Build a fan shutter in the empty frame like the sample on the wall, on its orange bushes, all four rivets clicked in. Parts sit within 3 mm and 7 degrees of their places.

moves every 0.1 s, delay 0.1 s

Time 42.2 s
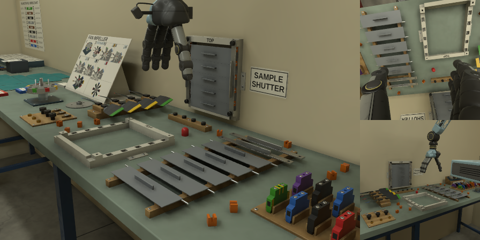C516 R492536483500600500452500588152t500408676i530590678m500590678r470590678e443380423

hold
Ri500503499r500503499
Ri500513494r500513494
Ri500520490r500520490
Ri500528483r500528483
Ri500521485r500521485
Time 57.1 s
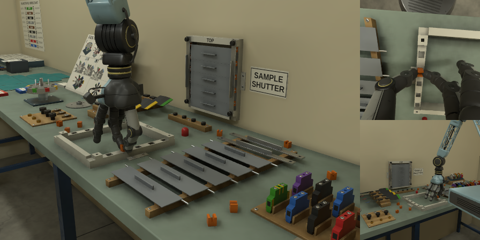C516 R461584470502600499436502577008t500483675i530597676m500515677r470595676e434411427

hold
hold
hold
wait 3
R499501501
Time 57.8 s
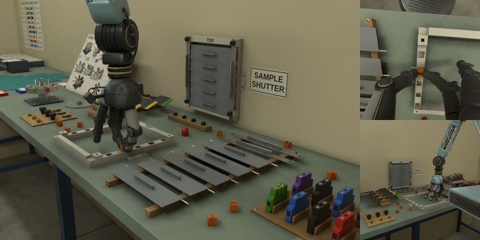C516 R461584470502600499436502577008t500483675i530597676m500515677r470595676e434411427

hold
R499500500
R500500498
R501500498
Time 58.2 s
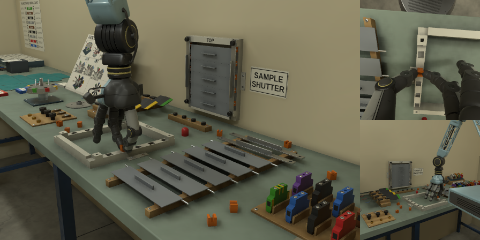C516 R461584470502600499436502577008t500483675i530597676m500515677r470595676e434411428

R502501498
R502501499
R502501500
hold
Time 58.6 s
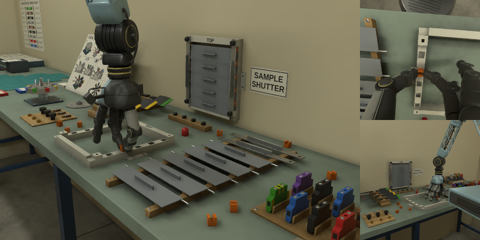C516 R461584470502600499436502576008t500484675i530597676m500515677r470595676e434411427

R502501501
R501501501t500508497i500499500m500482492r500499500
R499500501
hold
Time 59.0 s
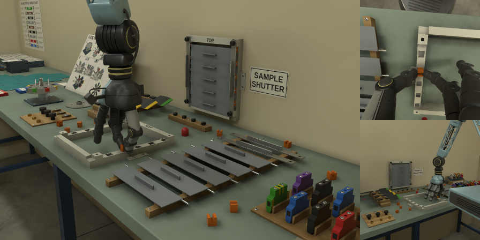C516 R462585471502600499436502577008t500483675i530597676m500515677r470595677e434412428

R499501500t500509497i500498500m500483493
R500501499
hold
R501500499
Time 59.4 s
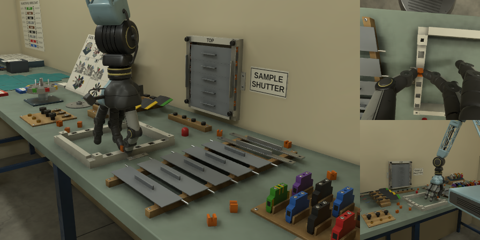C516 R461585470502600499436502577008t500483675i530594676m500515677r470594676e434412428

hold
hold
Rt500508497m500485494
Rt500504499m500493498
Rt500499500m500500501
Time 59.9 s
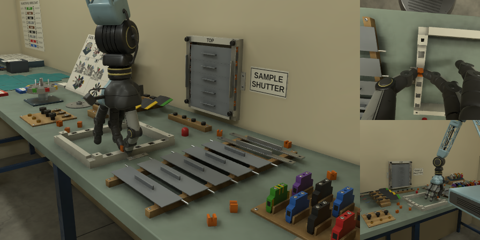C516 R461585470502600499436502577008t500483675i530594676m500515677r470594676e434412428

Rm500501500
Rt500499500
Rm500501499
Rt500498500i500502499m500502500r500502499
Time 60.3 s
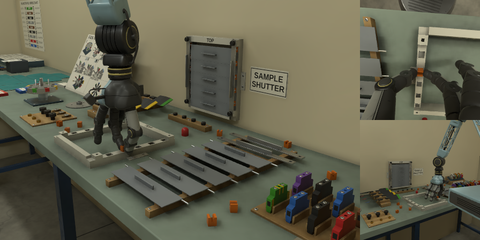C516 R462585470502600499436502577012t500481676i530594676m500517678r470594676e434412428

hold
Rm500501500
hold
hold
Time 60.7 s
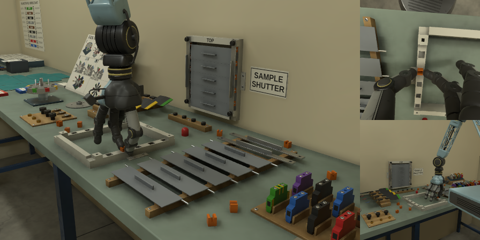C516 R462585470502600499436502577015t500479676i530596675m500518677r470596676e434412428

R500493500t500498500m500502500
R501483500t500494500i500512494m500506500r500512494
R505470498500501500500t500494500i500516491m500506500r500517491
R514463496500503500500t500495500i500521488r500516490
R531467491500506500500i500517489m500503501r500515490
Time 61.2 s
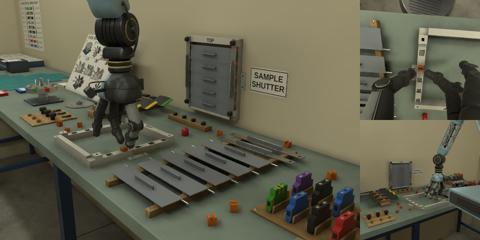C516 R462579470502600499436502577024t500475676i530605671m500523677r470606671e430409423

R547478487500508501500i500512491r500513490
R560488484501511501500t500499500
R565493483501512501500i500503497r500505496
R566495482500512500500i500503497r500502498
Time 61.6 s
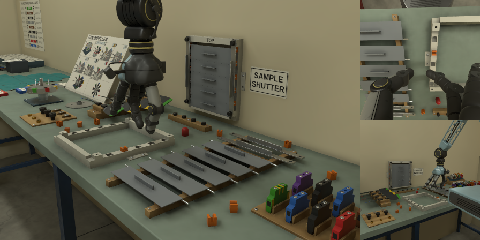C516 R479568466501600499444501583029t500473676i530622660m500525678r470623659e431407415

R567496483500512500500i500504497
R567497483500512499500
R567497482500512499500i500502498r500503497
R566498482500512499500i500501499
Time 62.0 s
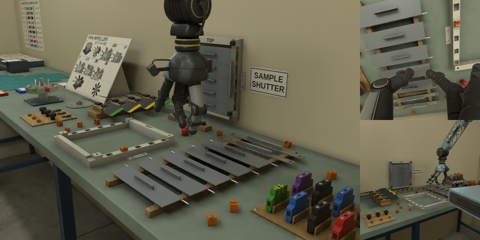C516 R506567459500600500460500591029t500473676i530624658m500525678r470622659e443414410

R567500482500512500500
R567501482500512499500
R567502483500512499500
R566503483500511499500
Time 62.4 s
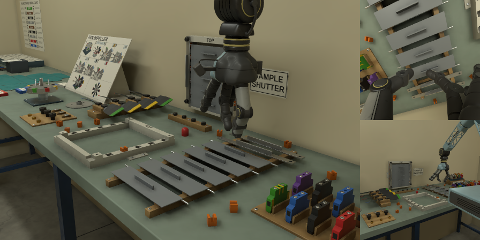C516 R534566452499600500476500597029t500473676i530625657m500525678r470622659e456424408

R566504483501511499500
R566505482501512499500
R565505483500512499500
R562506485500511499500
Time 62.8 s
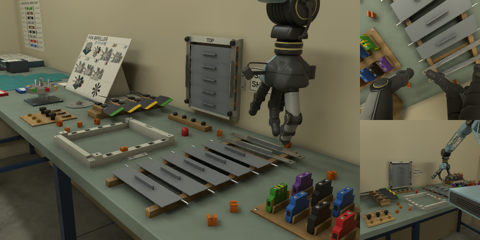C516 R561567445499600501492499600029t500473676i530625657m500525678r470622659e469439407

R556507487500510499500
R542512490500508499500
R528519494500505498500
R514523497
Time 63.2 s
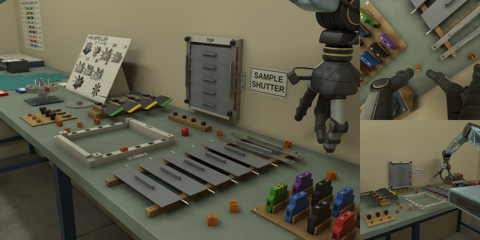C516 R584570439499600501507499600029t500473676i530625657m500525678r470622659e481458408

R505522499
R501514500500500499500
hold
R500500500
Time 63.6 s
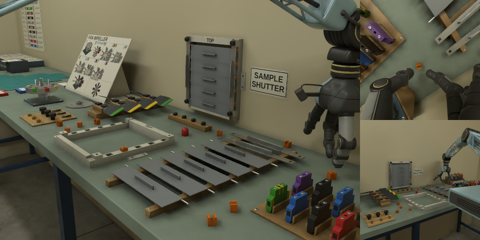C516 R587579438500600501509499600029t500473676i530625657m500525678r470622659e485465409

hold
hold
R500505500t500501500m500499500r500502498
R500510500500501500500t500503499i500499501m500495498
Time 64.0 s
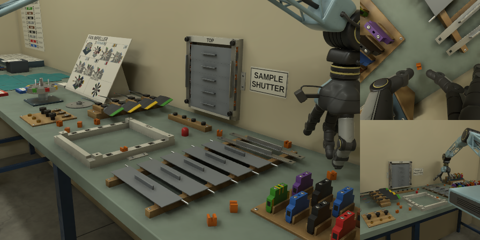C516 R587579438500600501509499600029t500473676i530625657m500525678r470622659e485465409

R500518499500502500500t500501500i500501500m500499500
R500520499500502500500t500503500i500499501m500495499r500502498
R499518499t500500501i500500499m500500501r500503497
R500512499500501500500t500503500m500497500
